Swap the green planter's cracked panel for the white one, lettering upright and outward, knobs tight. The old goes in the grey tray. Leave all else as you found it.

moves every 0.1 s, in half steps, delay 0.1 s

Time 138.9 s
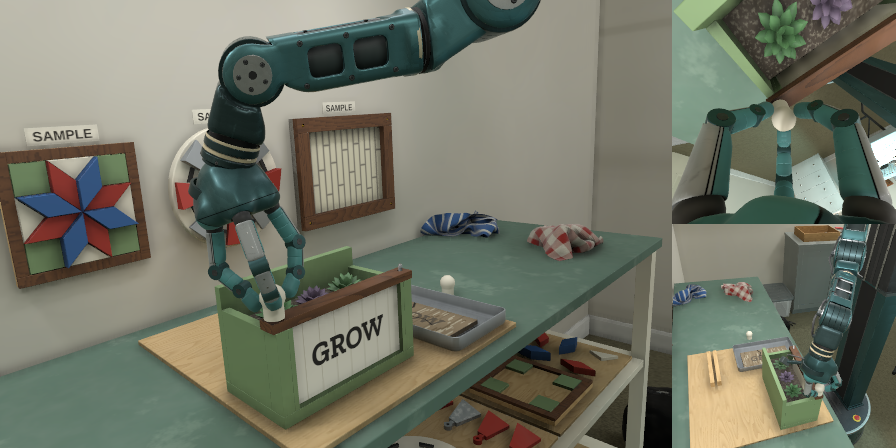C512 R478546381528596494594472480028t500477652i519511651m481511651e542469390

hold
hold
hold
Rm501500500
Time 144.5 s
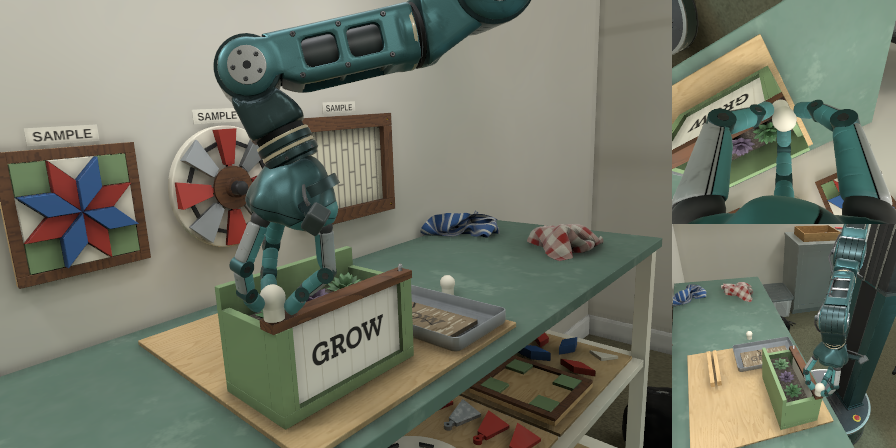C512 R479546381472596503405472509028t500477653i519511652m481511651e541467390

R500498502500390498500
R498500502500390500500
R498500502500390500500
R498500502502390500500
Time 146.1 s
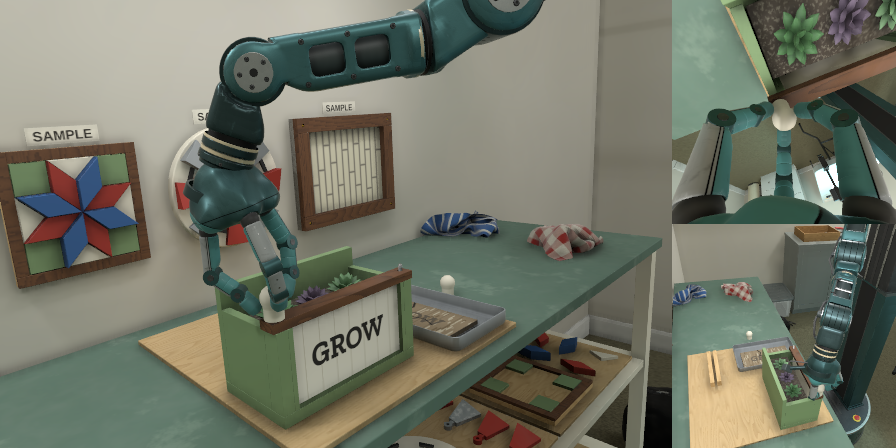C512 R478546380527596499596473496028t500477653i519511651m481511651e543470390

hold
R500500502500510498500t500503500i502501501m500500501
R502500502500526498500t500505500m502499501
R502500502500560500500t500505500
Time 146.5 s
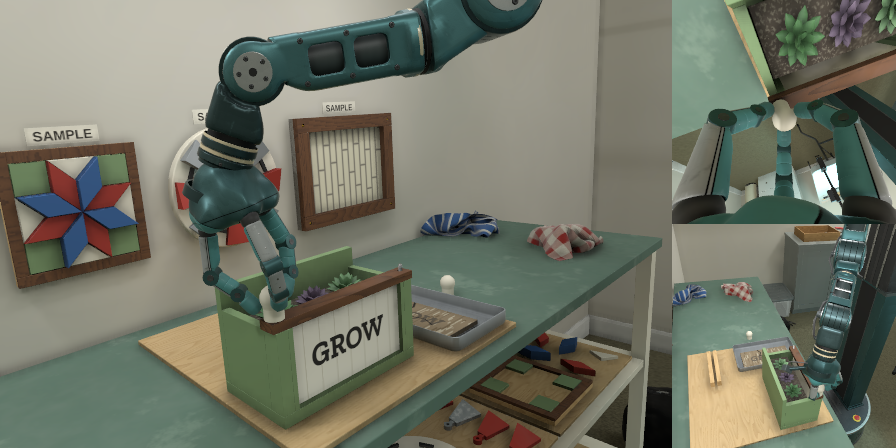C512 R478546380528596498596472492027t500478653i520511652m481511652e542469390

R504500504500594500500t500500499m504498500
R506500506500608500500t500504498i497498499m503499499
R506500504500610500500t500508496i493496497m506497496
R504500502500610500500t500512495i489494495m510494494
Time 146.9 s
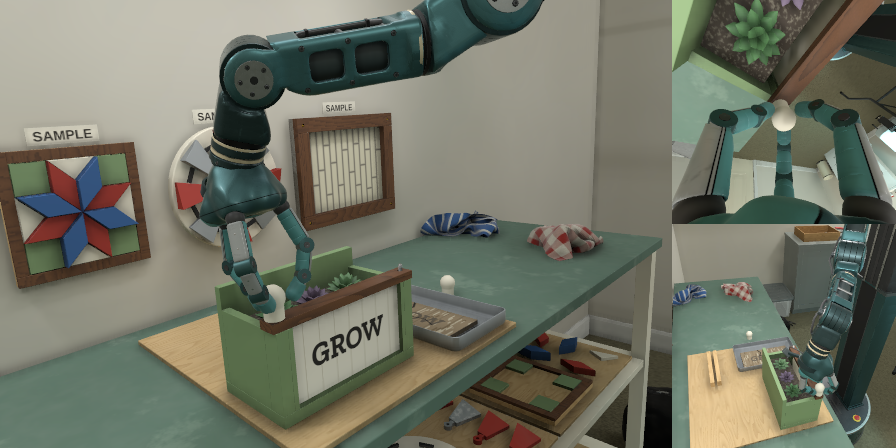C512 R478546381520596480569472433026t500479653i520511652m482510653e543470390

R504500502500610500500t500511496
R506498500500610500500
R506498500500612498500
R506498498500612498500
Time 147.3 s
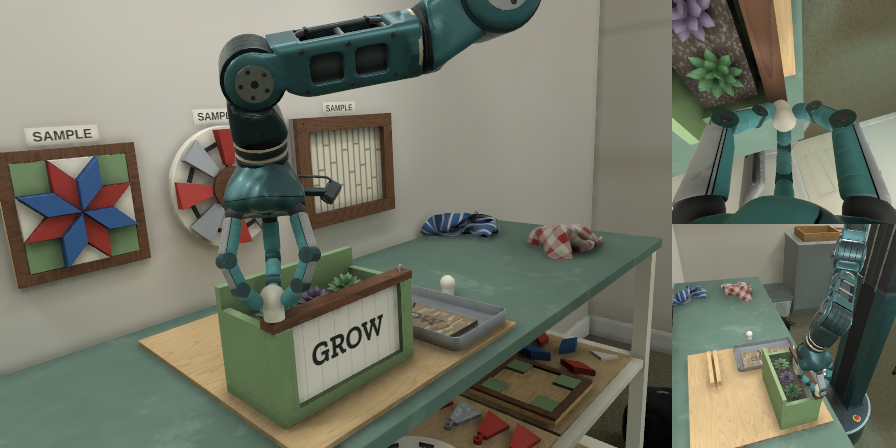C512 R478547381498596472497472404023t500480653i517510651m483510652e542469389

R504498498500610500500
R504498498500610500500
R504498496500610500500
R502498496500610498500
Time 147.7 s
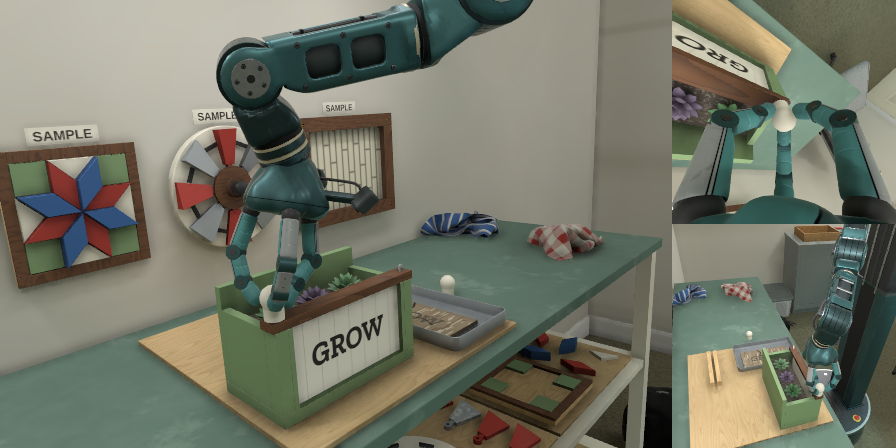C512 R479547381478596482426472438023t500480653i518510651m483510652e541467389

R502498496498610500500
R502498496498610500500
R500498496500610500500
R500498496500610500500
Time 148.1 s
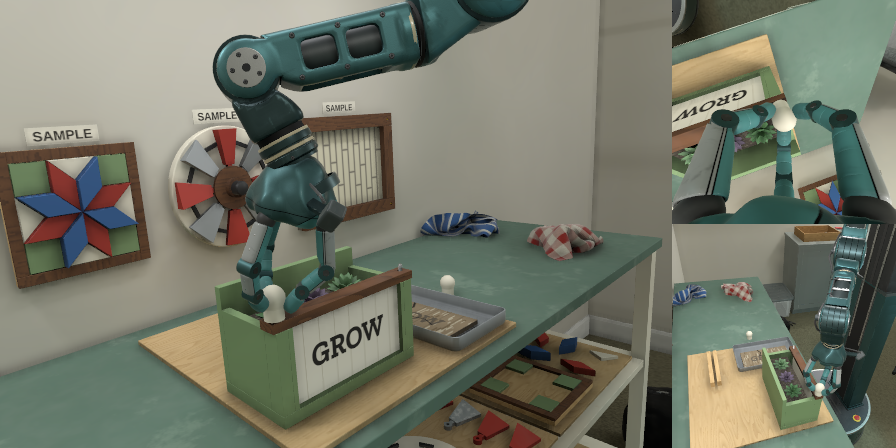C512 R479547381473596504405472513023t500480653i518510651m483510652e540466390

R498498496500610500500
R498498496498610500500
R496498498498612502500
R496498498500612502500
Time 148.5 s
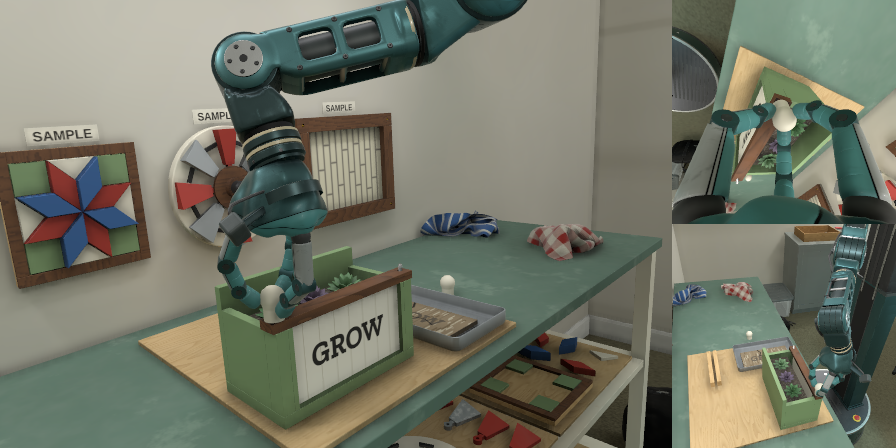C512 R479547380485596523446472579023t500480653i518510651m483510652e540466390

R496498498500610500500
R496500500500610500500
R496500502500610502500
R496498502500610502500
